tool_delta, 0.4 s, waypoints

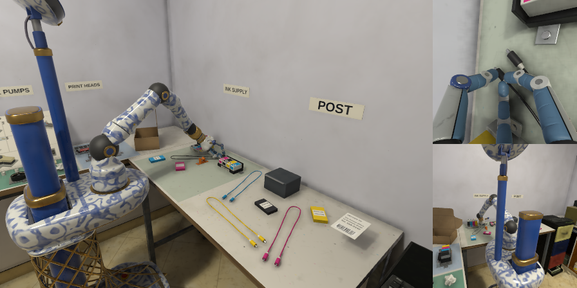R 24 590 1362, 70 70 10, -70 71 -10, 9, tips 0 -21 147, 9 2 143, -8 2 143. Base. Camera 602, 0 36 93, 100 0 0

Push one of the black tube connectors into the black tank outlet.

R505493456501498482491i488502495m514500493 B500500500
